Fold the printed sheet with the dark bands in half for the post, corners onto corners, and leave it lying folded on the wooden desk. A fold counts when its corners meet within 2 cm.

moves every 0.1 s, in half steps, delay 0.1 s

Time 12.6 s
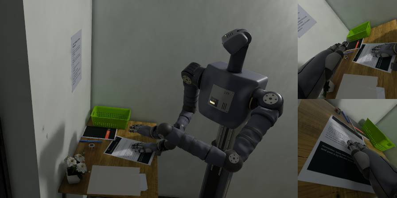C526 R523768593479597511415476547031t556604574i527644596m505655599r483646597l461620588e590697643 L516700539485597521557526422030t555396574i527357597m505347602r483355597l460379588e606671476

R528504511500494497500i499499501
R530502513500494497500m499497504 Ll500498497
R530502513499494498500m499496505 Ll499496495
R530502513499494498500
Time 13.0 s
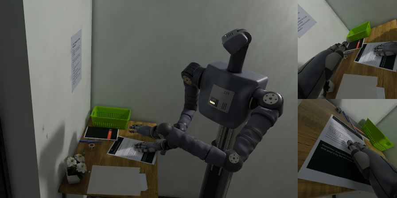C526 R529768596479597511413476543031t556604574i527644596m505655600r483645597l461620588e592695646 L516700539485597521557526422030t555396574i527357597m505347602r483355597l461381590e606671476

R526504511499494498500
R520504507498494497500
R515504506i500499501m499496505
hold
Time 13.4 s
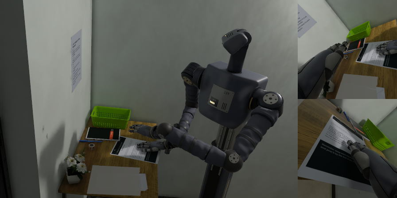C526 R533768598479597510411476539031t556604574i527644596m505655600r483645597l461621588e595692650 L516700539485597521557525422030t555396574i527357597m505347602r483355597l461380588e606671476

Ri500498502m498496505
Rm498495506r499499502
Rm498494507
R503496500
R503482500m498494507r500499500e497494510
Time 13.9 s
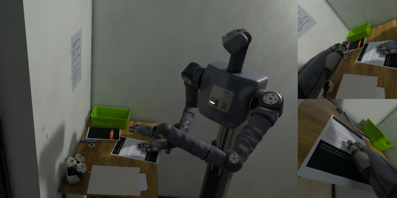C526 R533768598478597510411476539031t556604574i527643597m505655600r482645597l460621588e595691650 L516700539485597521557526422030t555396574i527357597m505347602r483355597l461380588e606671476

R503468500i500500501m498494506r500501498e498490514
R501458502i500501499m500498502e502488516
R513454498504500505500m501503497r500502497e513492508
R536452488512500516500m501505495e530498490
